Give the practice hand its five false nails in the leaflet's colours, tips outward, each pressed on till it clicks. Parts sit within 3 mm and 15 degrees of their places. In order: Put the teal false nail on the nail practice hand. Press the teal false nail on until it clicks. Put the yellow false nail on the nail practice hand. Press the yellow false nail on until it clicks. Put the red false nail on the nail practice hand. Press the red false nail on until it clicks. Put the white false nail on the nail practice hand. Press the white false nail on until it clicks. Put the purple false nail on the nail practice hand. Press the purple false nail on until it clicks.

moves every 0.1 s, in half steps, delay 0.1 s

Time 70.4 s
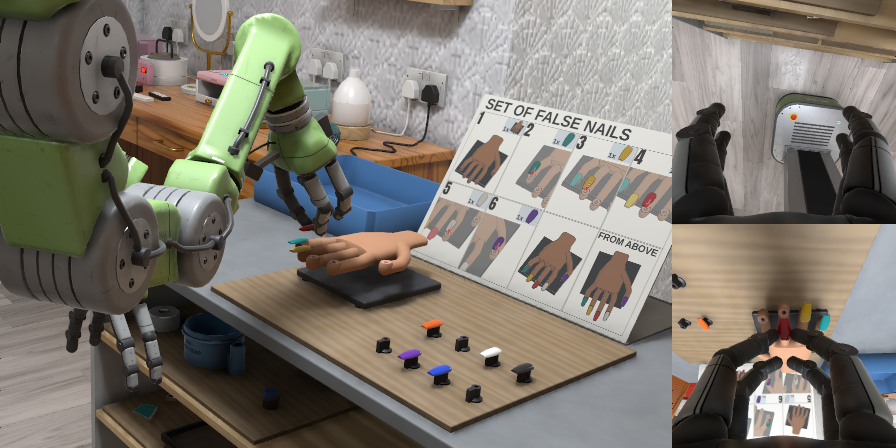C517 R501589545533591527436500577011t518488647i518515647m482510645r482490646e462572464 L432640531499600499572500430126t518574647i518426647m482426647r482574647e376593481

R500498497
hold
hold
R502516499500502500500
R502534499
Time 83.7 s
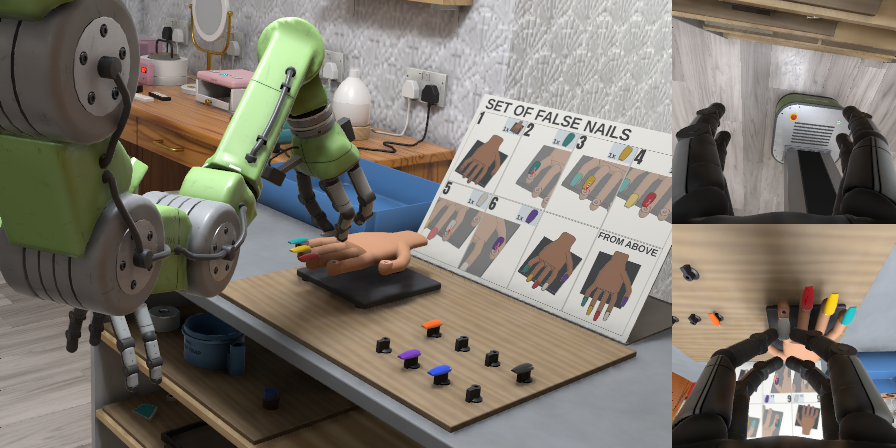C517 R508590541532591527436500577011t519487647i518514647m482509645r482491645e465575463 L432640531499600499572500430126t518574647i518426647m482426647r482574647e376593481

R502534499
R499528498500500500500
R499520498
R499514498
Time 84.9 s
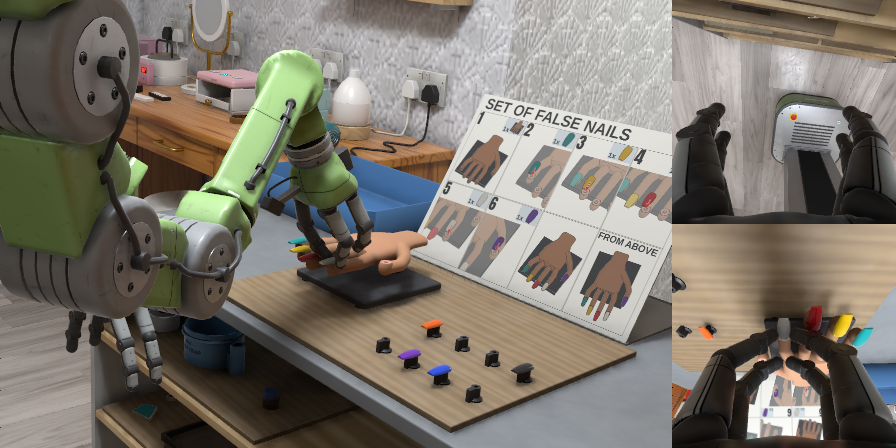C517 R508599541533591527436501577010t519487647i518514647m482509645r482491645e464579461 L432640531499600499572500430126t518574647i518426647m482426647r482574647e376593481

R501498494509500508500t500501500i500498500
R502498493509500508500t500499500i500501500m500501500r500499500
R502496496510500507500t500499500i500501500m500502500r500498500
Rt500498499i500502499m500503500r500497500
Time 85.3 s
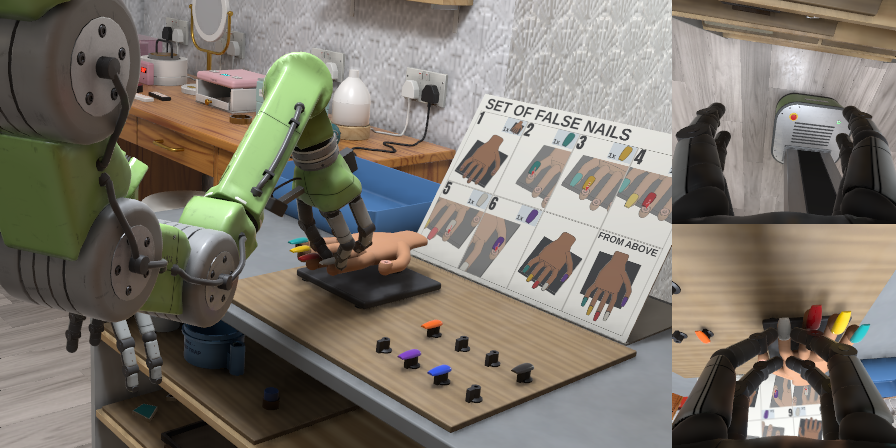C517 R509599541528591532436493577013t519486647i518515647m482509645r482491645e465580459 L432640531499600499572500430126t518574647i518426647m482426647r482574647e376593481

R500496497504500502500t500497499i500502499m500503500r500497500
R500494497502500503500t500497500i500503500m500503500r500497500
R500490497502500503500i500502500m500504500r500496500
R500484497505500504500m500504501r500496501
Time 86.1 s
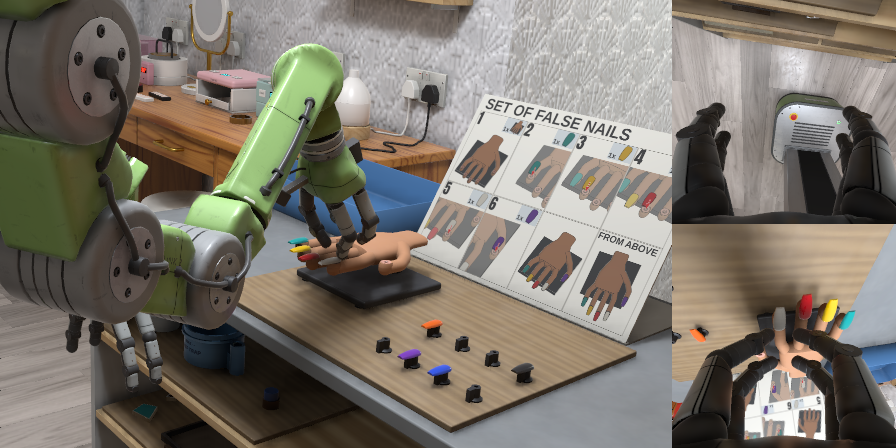C517 R508594542524589538437484576019t519483647i518518647m482517646r482484646e467580459 L432640531499600499572500430126t518574647i518426647m482426647r482574647e376593481

R491498512502500503500
hold
hold
hold
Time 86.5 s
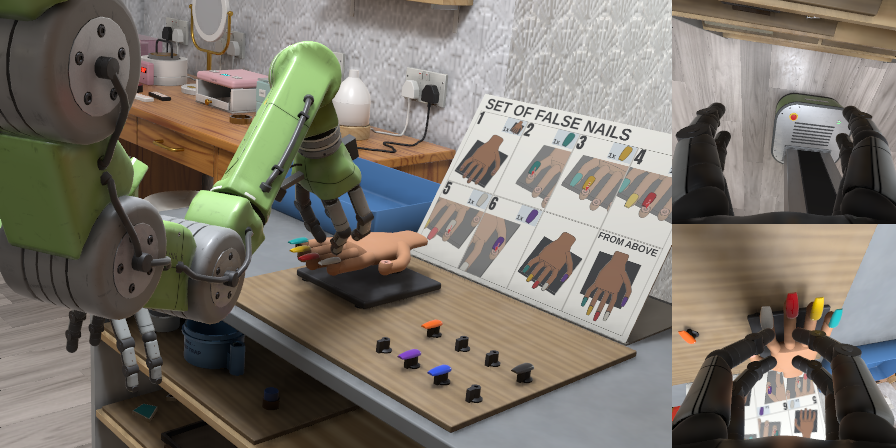C517 R506594544522589539437483576018t519483647i518517647m482517646r482483647e467579460 L432640531499600499572500430126t518574647i518426647m482426647r482574647e376593481

R499504496
R498510497
R499512498
R499514498
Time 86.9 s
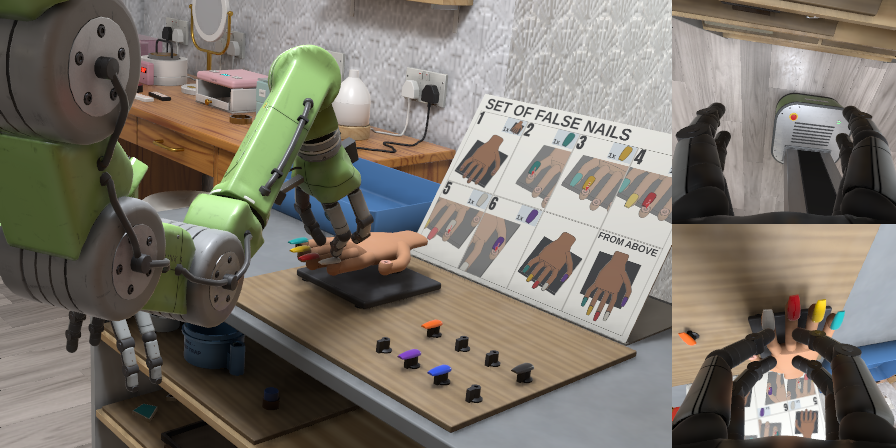C517 R506595544523589539437483576018t519483647i518517647m482517646r482483647e467580459 L432640531499600499572500430126t518574647i518426647m482426647r482574647e376593481

R499518498500500500500t500499500
R499522498
R497524500
R497524500t500496502
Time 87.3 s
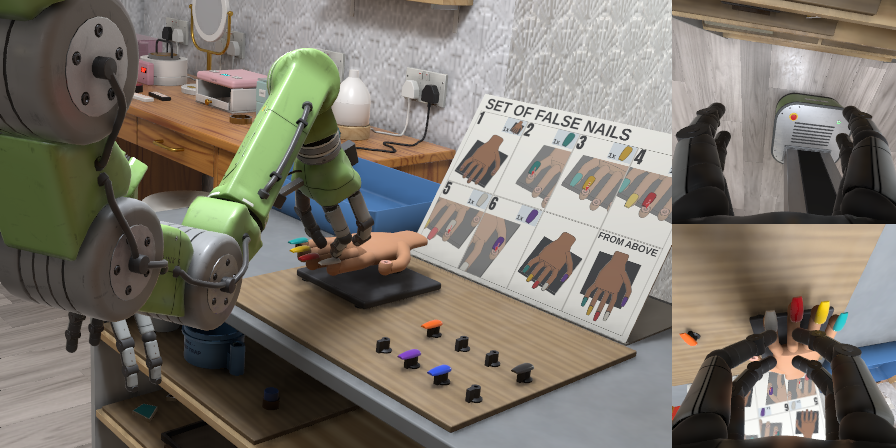C517 R507596543523589539437483576015t518486644i518517647m482517646r482483647e467581459 L432640531499600499572500430126t518574647i518426647m482426647r482574647e376593481

R497524500t500495503
Rt501494504
hold
R497522502t502492505
R497520502t502489504i500503500m500503500r500497500
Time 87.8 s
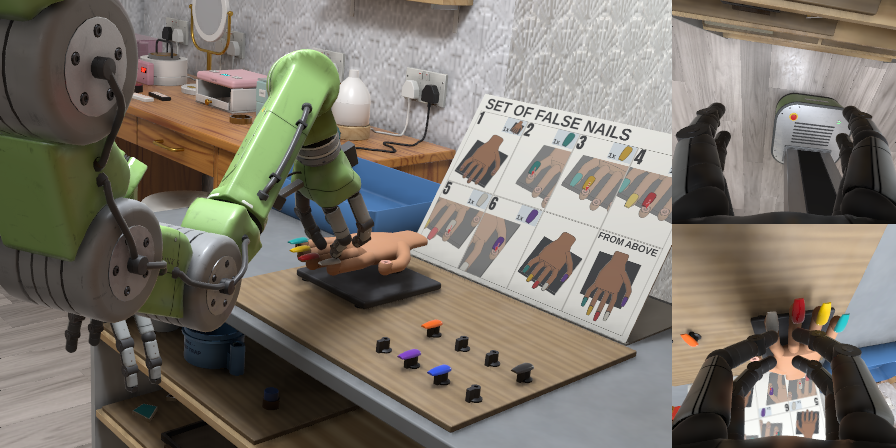C517 R507596543523589539437483576015t517486645i518517647m482517646r482483647e467581459 L432640531500600499572500430126t518574647i518426647m482426647r482574647e376593481

R499506498500500500500t502487504
R501488494t502487504
R506470485499500498500t502487504
R515458474t500498500
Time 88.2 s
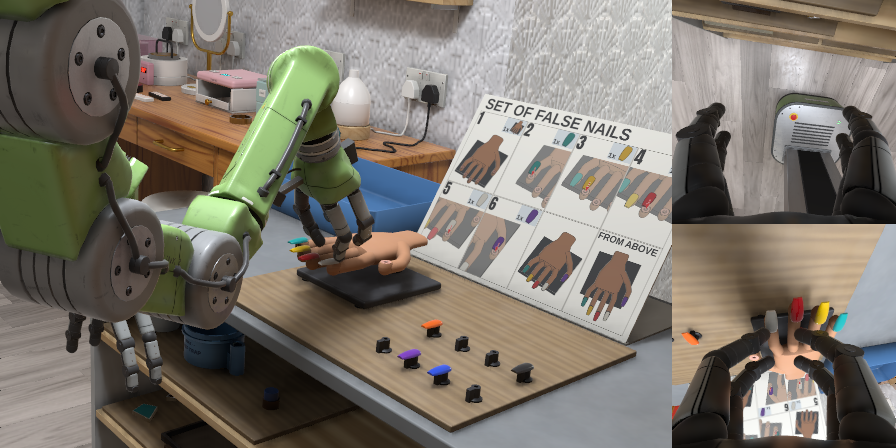C517 R507594542524589538437484576030t519474649i518520647m482520646r482480647e467580459 L432640531499600499572500430126t518574647i518426647m482426647r482574647e376593481

R524460455498500497500t499505498
R535468436495500496500t499506498
R545482424494500495500t499505498
R550498417494500495500
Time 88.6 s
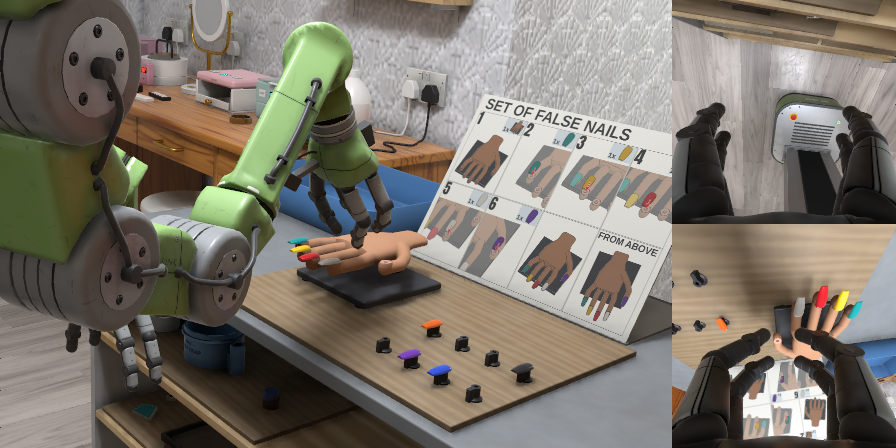C517 R513587532526590536436487576025t519478647i518520647m482520646r482480647e469578456 L432640531500600499572500430126t518574647i518426647m482426647r482574647e376593481

R552512416491500494500
R551522414491500494500
R549534416491502494500
R547542422494502495500
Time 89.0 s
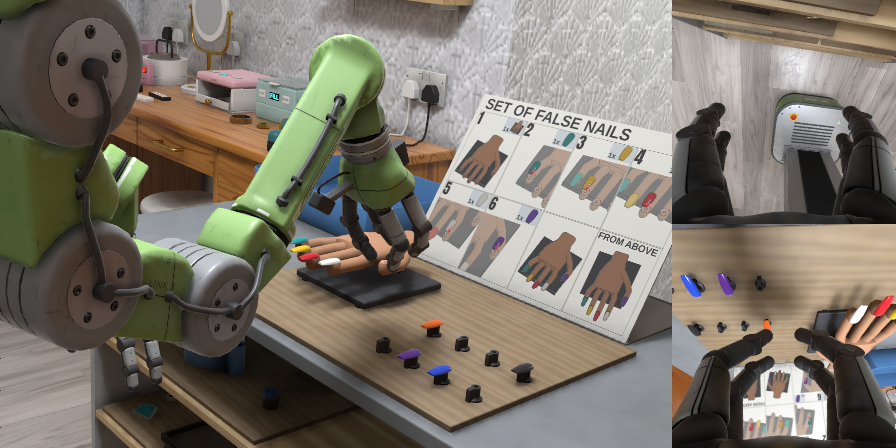C517 R525592512530590531436494577023t518480646i518520647m482520646r482480647e471582444 L432640531499600499572500430126t518574647i518426647m482426647r482574647e376593481

R539544436494500495500
R529542448495500496500
R519534466495500496500
R512524479
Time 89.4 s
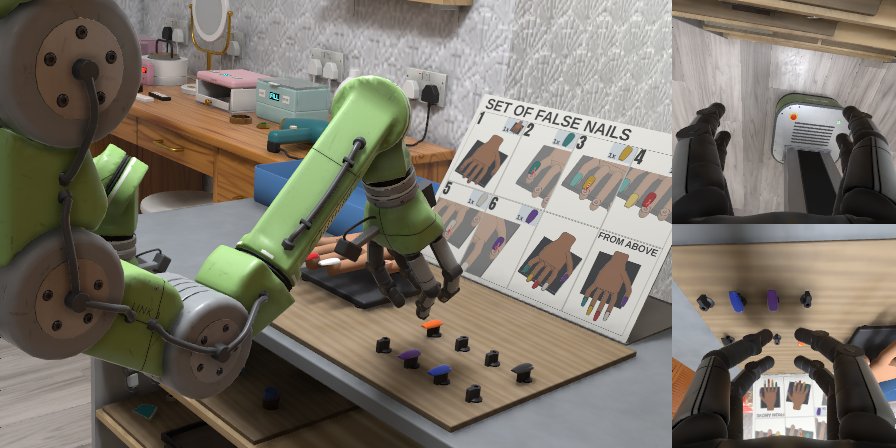C517 R532601501532591528436499577023t518480646i518520647m482520646r482480647e470588437 L432640531499600499572500430126t518574647i518426647m482426647r482574647e376593481

R504514489
R502506493
hold
hold
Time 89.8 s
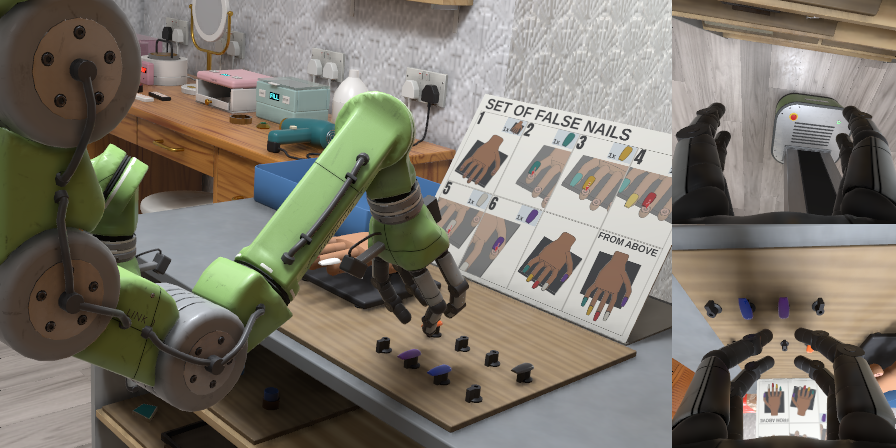C517 R533603499532591527436500577023t518480646i518520647m482520646r482480647e469589436 L432640531499600499572500430126t518574647i518426647m482426647r482574647e376593481

hold
hold
hold
R497500500
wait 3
R500516500
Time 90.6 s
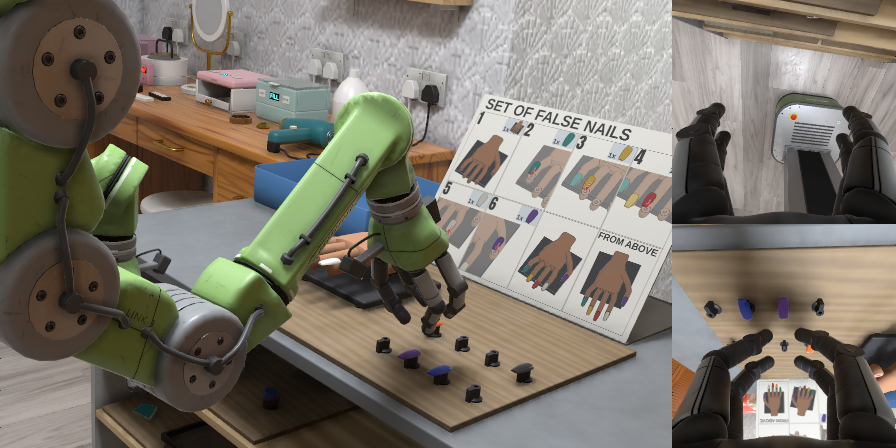C517 R533603499532591527436500577023t518480646i518520647m482520646r482480647e469589436 L432640531499600499572500430126t518574647i518426647m482426647r482574647e376593481

R498534501
R497538500
R499530498
R499520498499502498500
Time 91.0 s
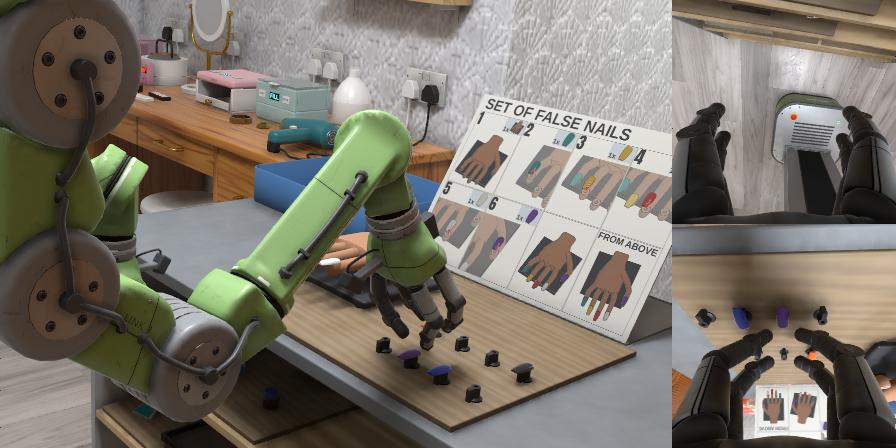C517 R533608500532591527436500577023t518480646i518520647m482520646r482480647e468591434 L432640531499600499572500430126t518574647i518426647m482426647r482574647e376593481

R499514498
R499508498500500500500
R499504498
R499502498
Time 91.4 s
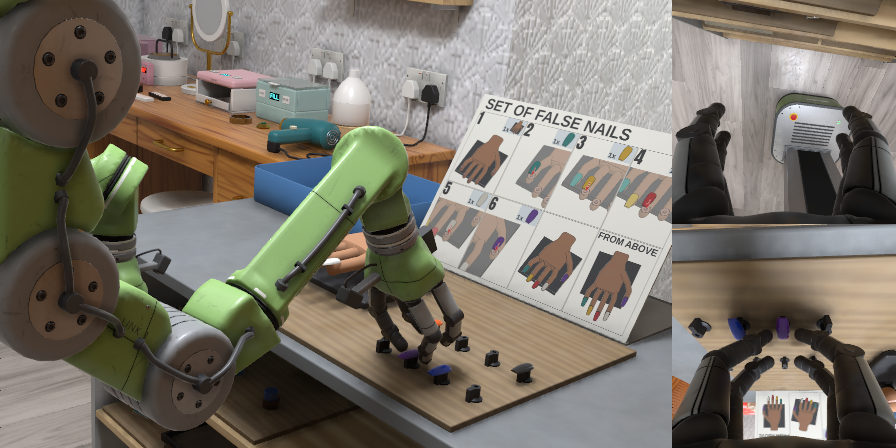C517 R533612500533591527436500577023t518480646i518520647m482520646r482480647e467593433 L432640531499600499572500430126t518574647i518426647m482426647r482574647e376593481

hold
hold
hold
Rt500504500i500495500m500496500r500506500
hold
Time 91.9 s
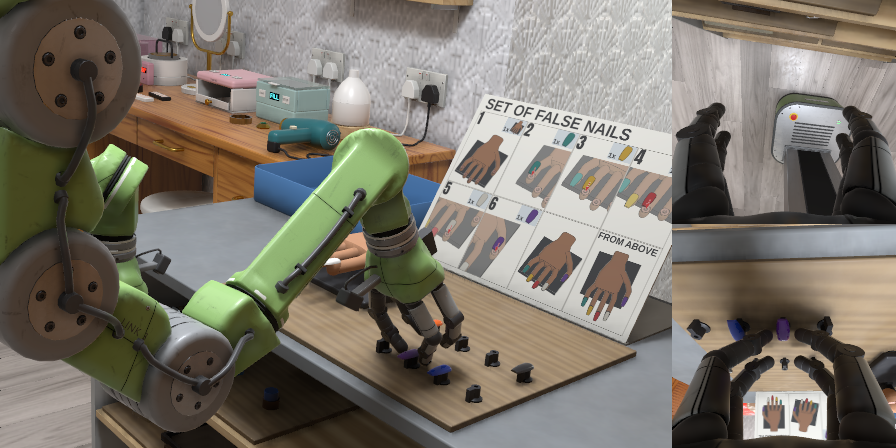C517 R533613500533591527436500577022t518481646i518519647m482519646r482481647e467593433 L432640531499600499572500430126t518574647i518426647m482426647r482574647e376593481

R499498498500498500500t500504500i500495500m500496500
Rt500504500i500495500m500496500r500505500
Rt500504500i500496500m500496500
Rt501500500i500499499m500499500r500502499
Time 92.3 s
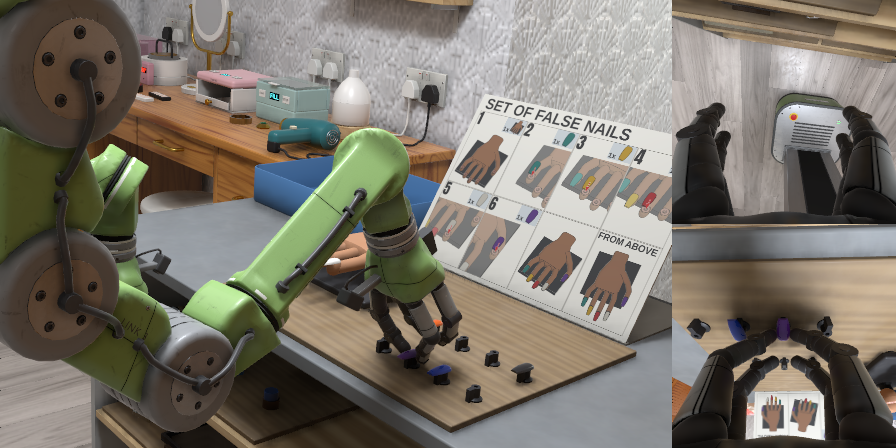C517 R533612500533591527436500577012t518486647i518514647m482514646r482487647e467593433 L432640531499600499572500430126t518574647i518426647m482426647r482574647e376593481

Rt500502499i500496498m500498499r500504498
Rm500498499
Rt500504499i500495499m500497499r500504499
hold
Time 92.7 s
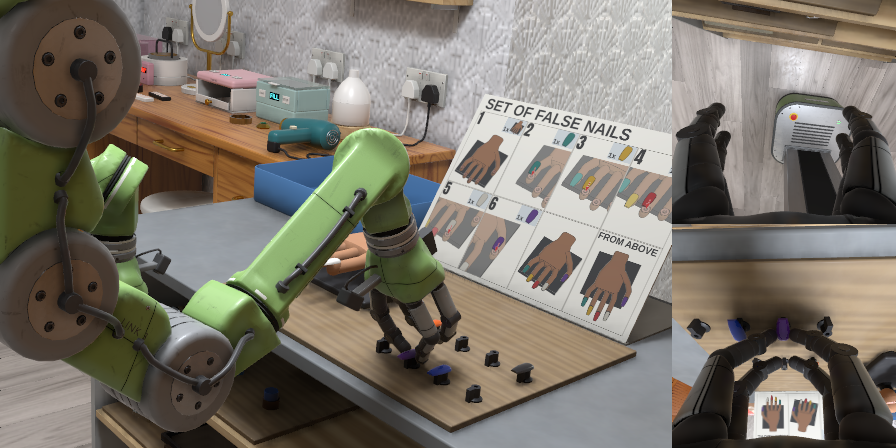C517 R533612500532591527436500577011t518486646i518513646m482512646r482491645e467593433 L432640531499600499572500430126t518574647i518426647m482426647r482574647e376593481

R499498498
R499492498
R499484498i500495498
R498470501
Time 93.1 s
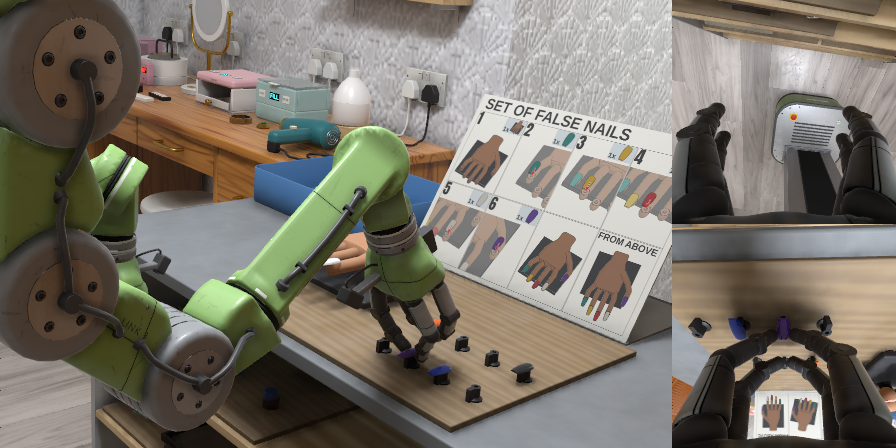C517 R533611499533591527436500577011t518486647i518513647m482511645r482493645e467593433 L432640531499600499572500430126t518574647i518426647m482426647r482574647e376593481

R499456506
R498442517e515466524 Le500502500
R494434532
R491432554
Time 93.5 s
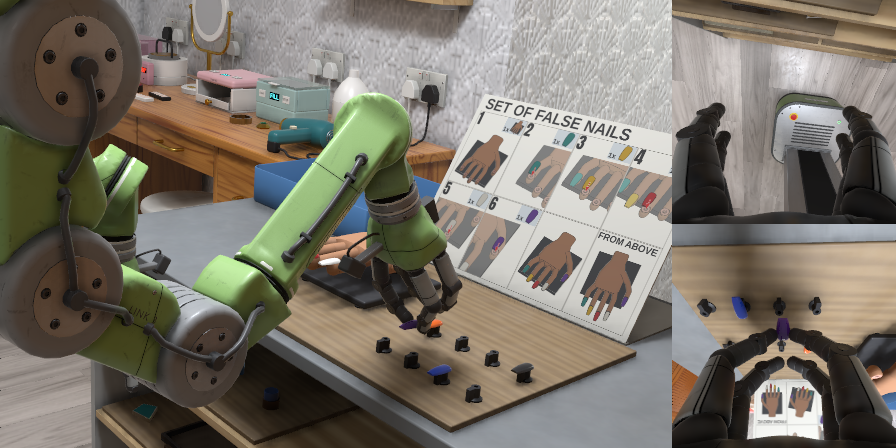C517 R533601502533591527436500577011t518486647i518513647m482511645r482493645e469588436 L432640531499600499572500430126t518574647i518426647m482426647r482574647e376593481

R487438572
R485450586
R484464592
R482476596503500500500
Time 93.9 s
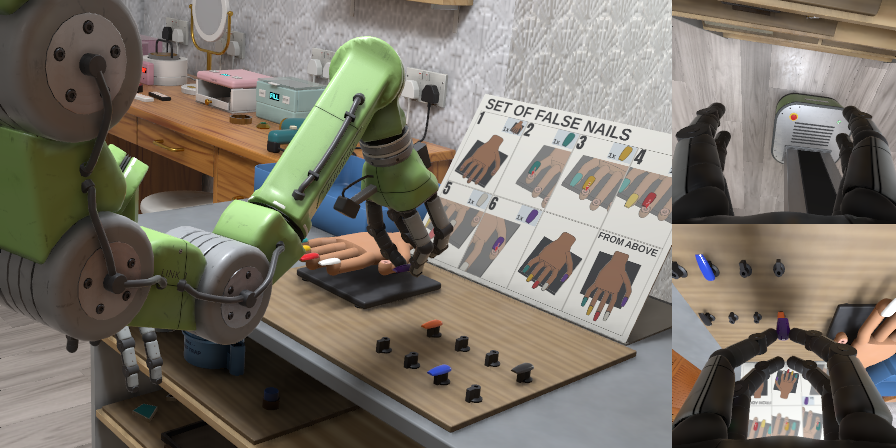C517 R530589521532591526436501577011t518486647i518513647m482511645r482493645e474576452 L432640531499600499572500430126t518574647i518426647m482426647r482574647e376593481

R481486594
R484496585
R488502571
R492506549
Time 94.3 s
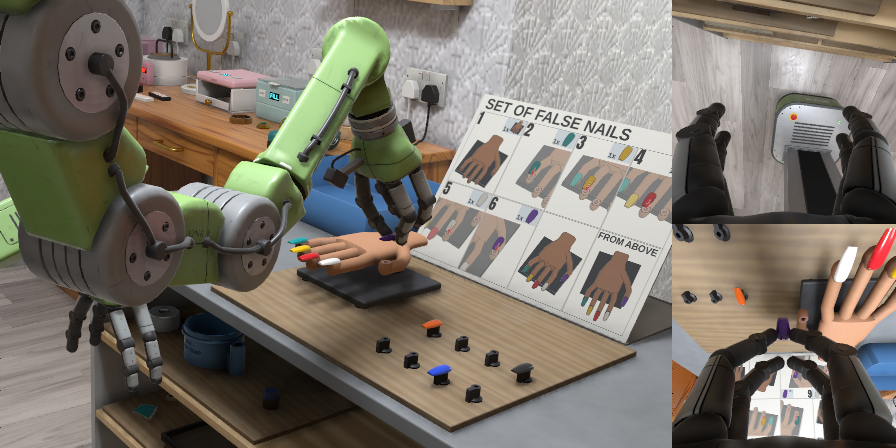C517 R527588540532591526436500577011t518486647i518513647m482511645r482493645e475570465 L432640531499600499572500430126t518574647i518426647m482426647r482574647e376593481

R493506530
R496504515
R499502506
hold
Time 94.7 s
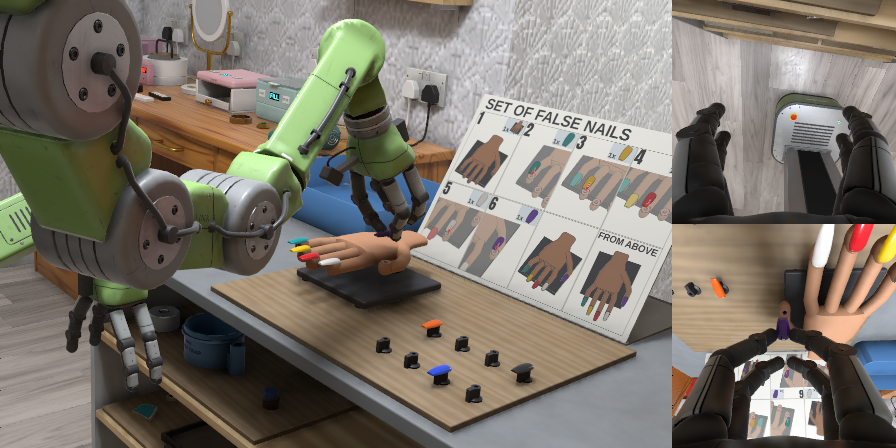C517 R526589545532591527436500577011t518486647i518513647m482511645r482493645e475569467 L432640531499600499572500430126t518574647i518426647m482426647r482574647e376593481

hold
hold
Ri501496499
hold
hold
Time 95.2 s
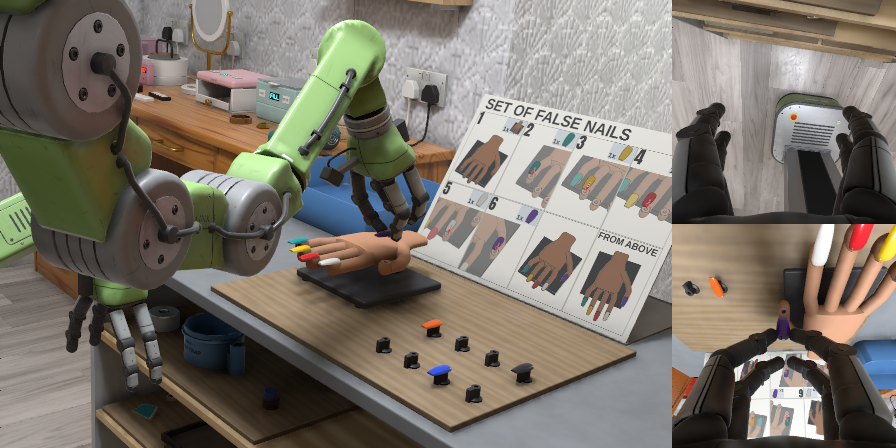C517 R526589544532591527436500577011t518486647i518513647m482511645r482493645e475569467 L432640531499600499572500430126t518574647i518426647m482426647r482574647e376593481

R500498497i501495499
Ri501495499
Ri501495498
Ri501495498
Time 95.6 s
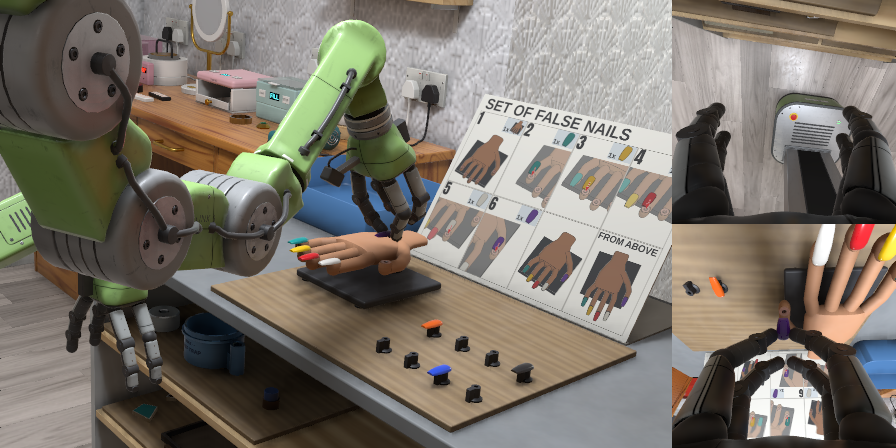C517 R526589544532591527436500577011t518486647i518513647m482511645r482493645e475569467 L432640531499600499572500430126t518574647i518426647m482426647r482574647e376593481

R499502498i501495498
R497516500i502496499
R497530500i502496499
R497534500500498500500i502496498
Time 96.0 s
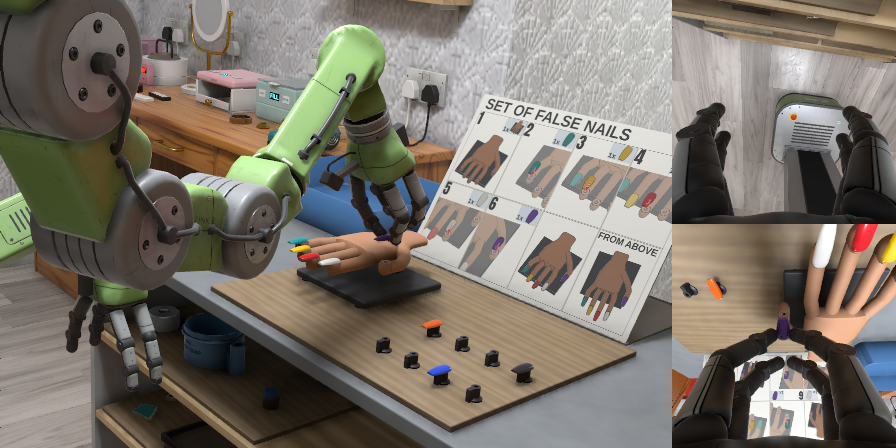C517 R526593545532591527436500577011t518486647i518513647m482511645r482493645e475570466 L432640531499600499572500430126t518574647i518426647m482426647r482574647e376593481

R499528498i502495498
R499522498i502495498
R499514498i502496499
R499508498i502496499
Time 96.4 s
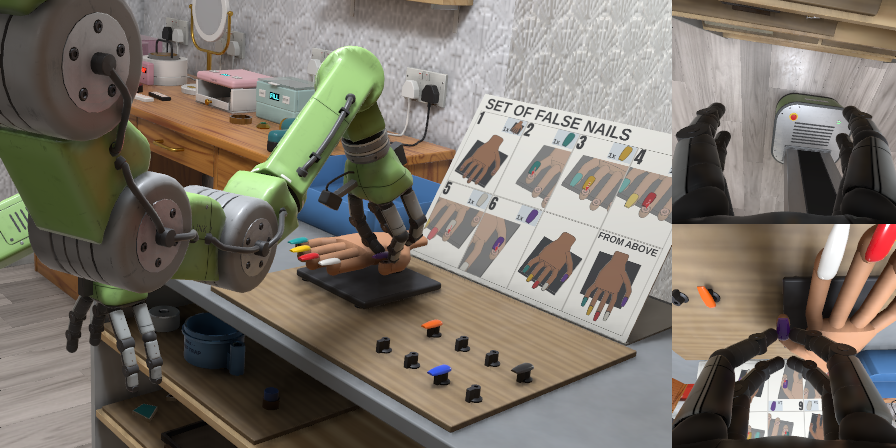C517 R526597545532591527435500576011t518486647i518513647m482511645r482493645e474573465 L432640531499600499572500430126t518574647i518426647m482426647r482574647e376593481

R500506497i502496499
R500504497i502495498
R499504498i502495498
R499502498i502495498
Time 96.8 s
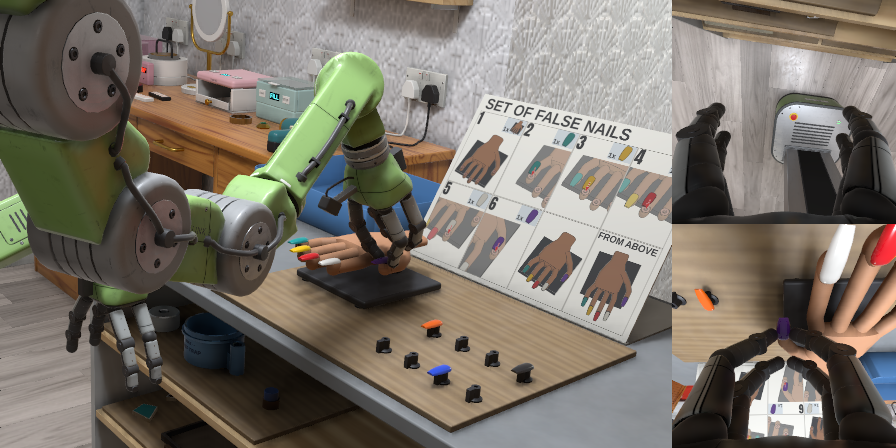C517 R526599545532591527435500576011t518486647i518513647m482511645r482493645e474574465 L432640531499600499572500430126t518574647i518426647m482426647r482574647e376593481

Ri502496499
Ri502496499
Ri502496499
Rt500502499i501497499
R500498497504500502500t500501500i500499500
R502496496508500507500t500499500i500501500m500501500r500499500
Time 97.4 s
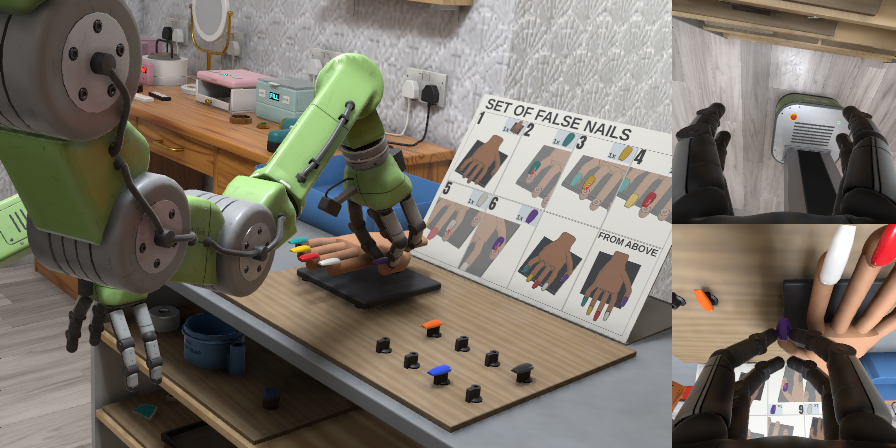C517 R526599545532591528435500576011t518486647i518513647m482511645r482493645e474574465 L432640531499600499572500430126t518574647i518426647m482426647r482574647e376593481

R502496496510500507500t500499500m500502500r500498500
R502498496510500507500t500498500i500502500m500503500r500497500
R502498496506500505500t500497500i500503500m500503500r500497500
R500496497502500503500r500497500
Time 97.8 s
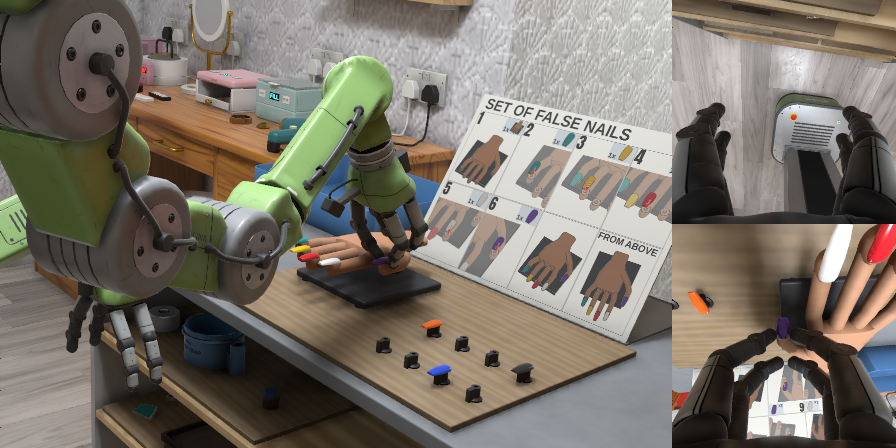C517 R527599545527590534436491576015t518484647i518515647m482513645r482491645e475575463 L432640531499600499572500430126t518574647i518426647m482426647r482574647e376593481

R499492498502500503500t500499500m500502501r500494501
R500488497504500502500m500503501r500494501
R499484496505500504500r500495501
R498482497505500504500r500497501
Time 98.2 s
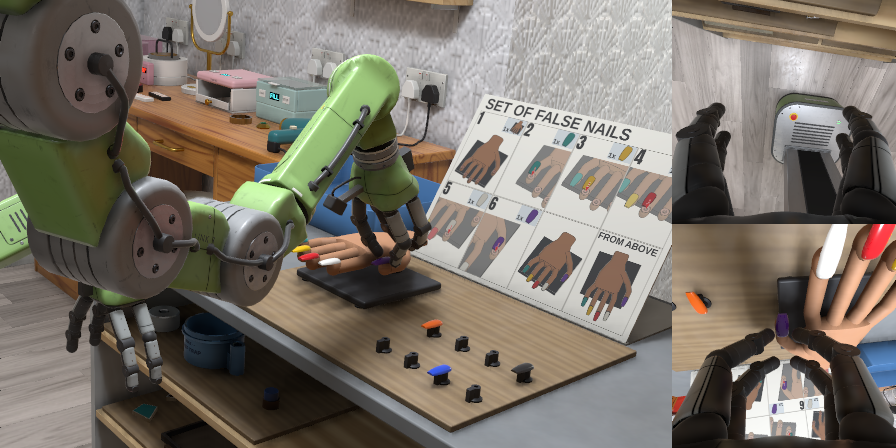C517 R527598545526590535436489576019t518483647i518517647m482515646r482486646e476575462 L432640531499600499572500430126t518574647i518426647m482426647r482574647e376593481

R494482505505500504500
R490486513504502505500
R489492516502502503500i500500499
R491498512
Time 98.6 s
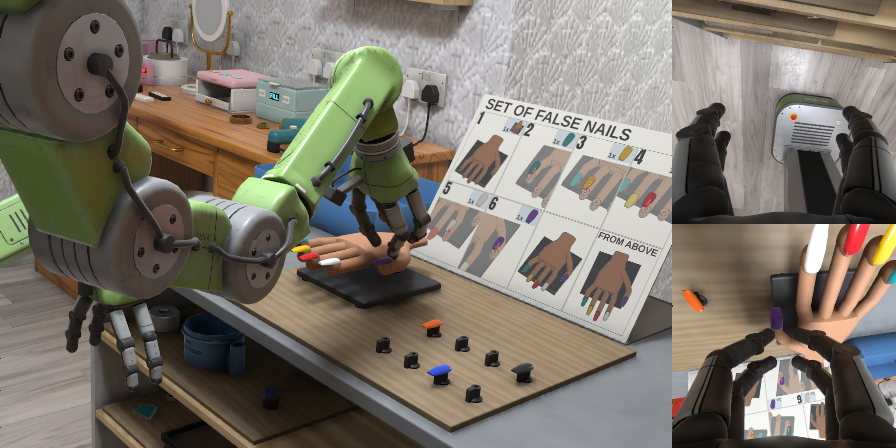C517 R525594546523590538437484576019t518483647i518517647m482516646r482483646e476573464 L432640531499600499572500430126t518574647i518426647m482426647r482574647e376593481

hold
hold
hold
R498504497501502502500
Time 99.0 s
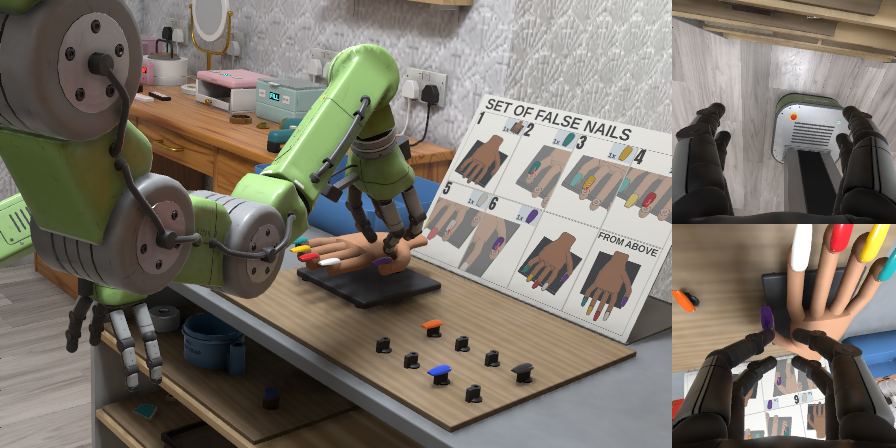C517 R524594548523589538437484576018t518483647i518517646m482516646r482483646e476573464 L432640531499600499572500430126t518574647i518426647m482426647r482574647e376593481

R498508497
R499512498503500500500
R499512498
R499516496
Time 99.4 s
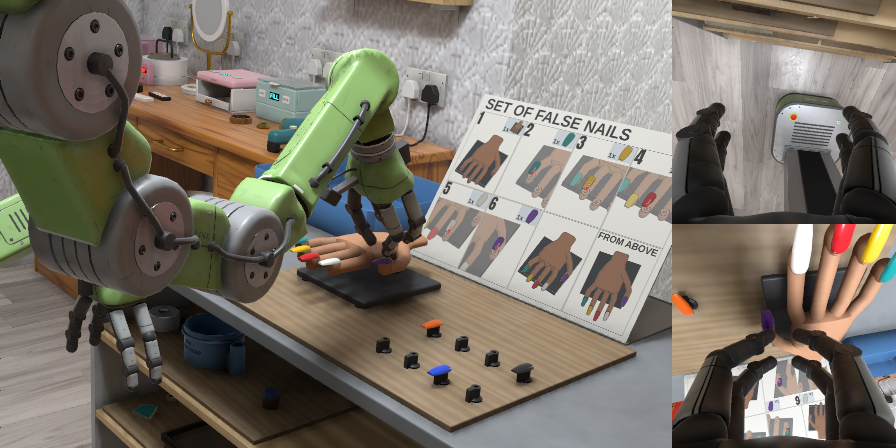C517 R524595547523589540437482576017t518484646i518517646m482516646r482483646e476575463 L432640531500600499572500430126t518574647i518426647m482426647r482574647e376593481

R499522498
R499524498
R497526500t501496501
Rt501496502
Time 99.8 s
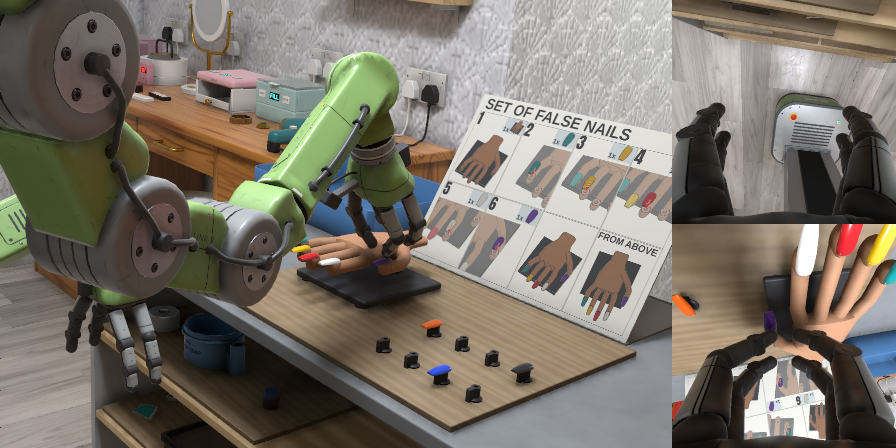C517 R524596547523589540437483576015t518486645i518517646m482516646r482483646e476575463 L432640531499600499572500430126t518574647i518426647m482426647r482574647e376593481

Rt501494503
hold
Rt502493504
R497520500t502489504i500504500m500505500r500496500
R499504498t502481503i500510500m500510500r500490500
R500486497500502500500t502473503i500514500m500515500r500485500
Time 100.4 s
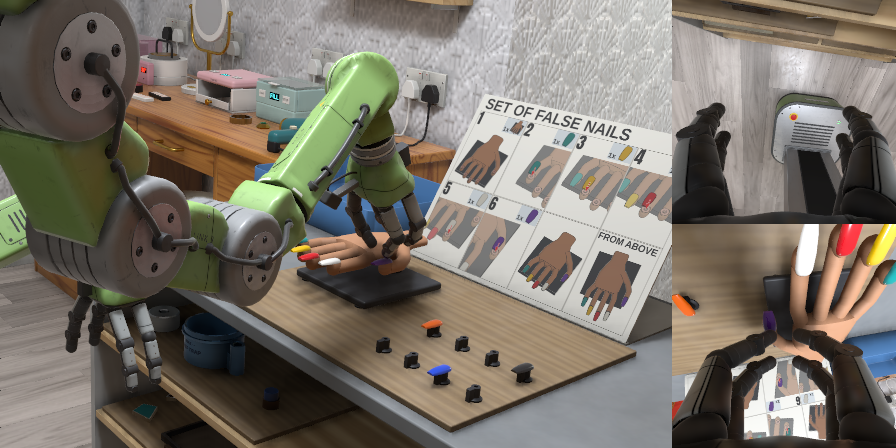C517 R524596547523589539437482576022t518483645i518521646m482520646r482480647e476575463 L432640531499600499572500430126t518574647i518426647m482426647r482574647e376593481

R500466493t502465501i500517500m500517500r500482500
R496446491499500496500t500480499i500518500m500518500r500482500
R490438477496500495500t499490499i500519500m500519500r500481500
R484432465494500495500t499493499i500519500m500519500r500481500
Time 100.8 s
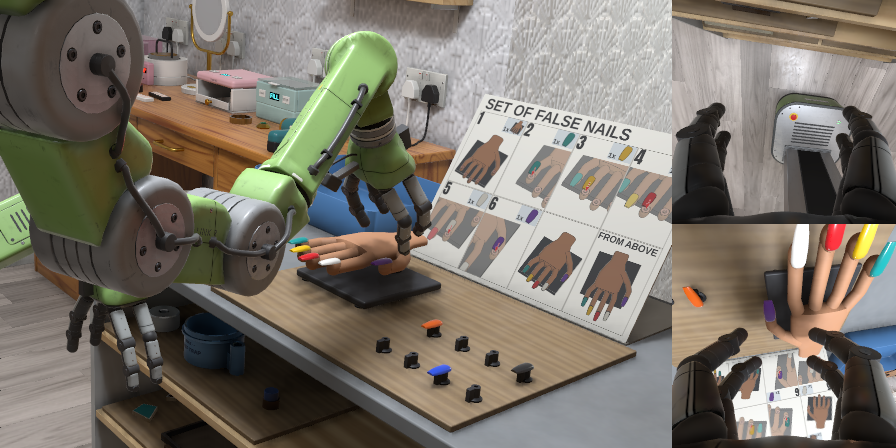C517 R524589546525589538437485576071t520451647i518538647m482538646r482461647e476573464 L432640531499600499572500430126t518574647i518426647m482426647r482574647e376593481

R477434450491500494500t499489500i500519500m500519500r500481500
R472440436490500493500t499486500i500519500m500519500r500482500
R468450424488500494500t500484500i500518500m500518500r500482500
R466458421488500494500t500489501i500515500m500515500r500485500
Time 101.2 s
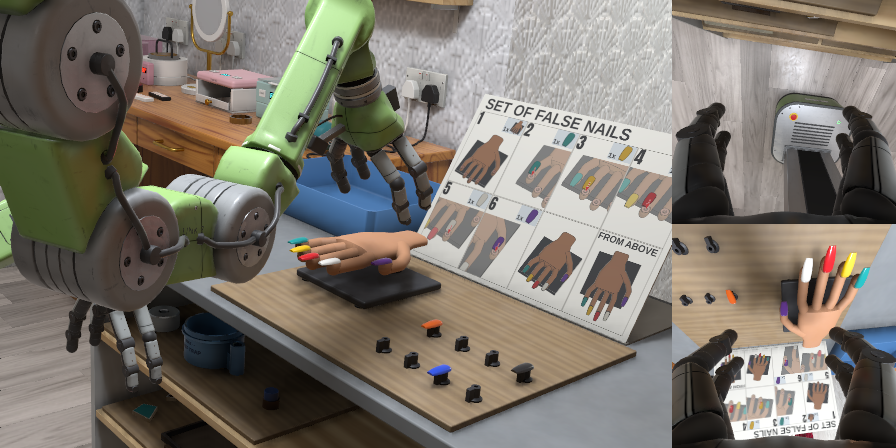C517 R518574532530590533437493577114t518435647i518565647m482565647r482435647e472568460 L432640531499600499572500430126t518574647i518426647m482426647r482574647e376593481

R468468431491500494500t500493501
R476480448492500496500t500495500
R486488465t500497499
R492494479496500501500
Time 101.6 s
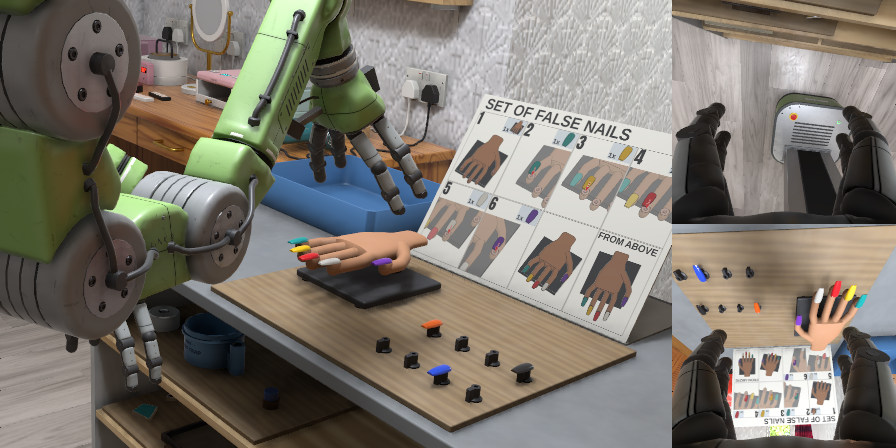C517 R513569521533590529436498577126t519426647i518574647m482574647r482426647e468566454 L432640531499600499572500430126t518574647i518426647m482426647r482574647e376593481

R496498488
hold
hold
hold
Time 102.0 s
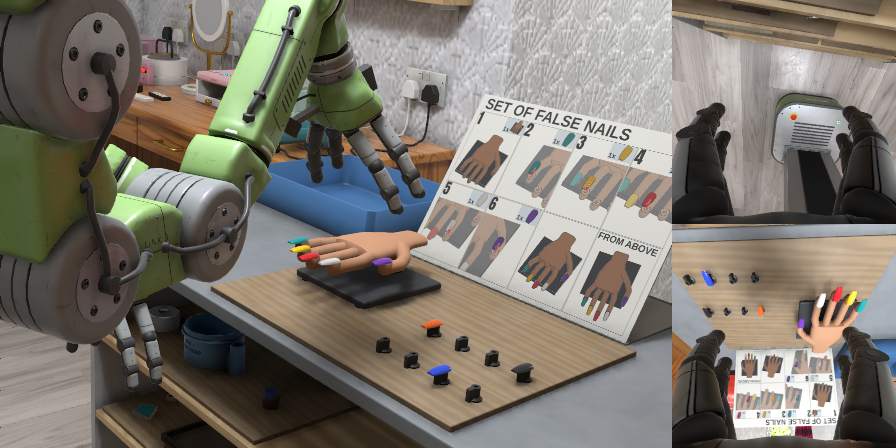C517 R513569519532591528436499577126t519426647i518574647m482574647r482426647e467565452 L432640531499600499572500430126t518574647i518426647m482426647r482574647e376593481

hold
hold
hold
hold
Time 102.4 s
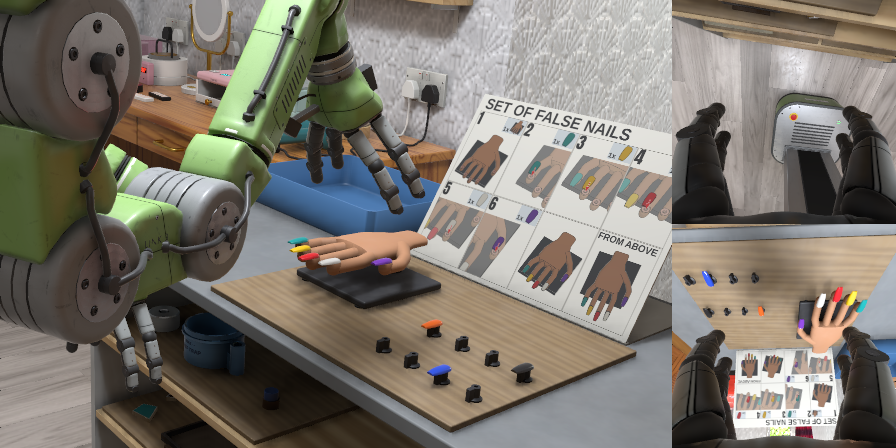C517 R513569519532591528436499577126t519426647i518574647m482574647r482426647e467565452 L432640531499600499572500430126t518574647i518426647m482426647r482574647e376593481

hold
hold
hold
hold
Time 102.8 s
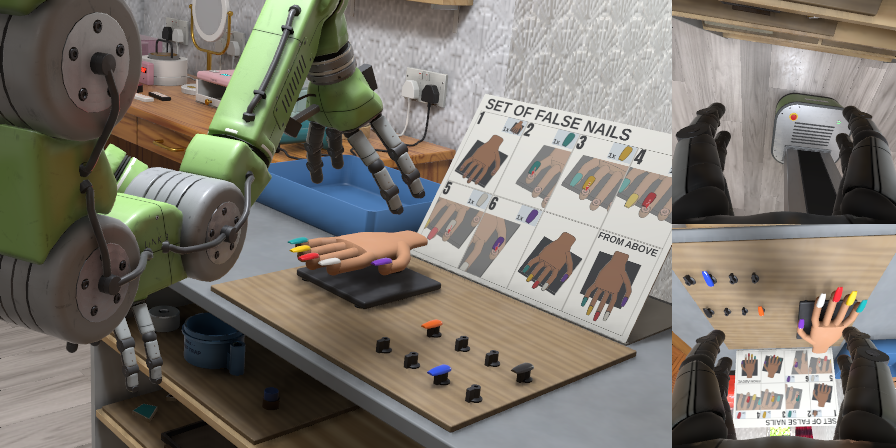C517 R513569519532591528436499577126t519426647i518574647m482574647r482426647e467565452 L432640531499600499572500430126t518574647i518426647m482426647r482574647e376593481

done
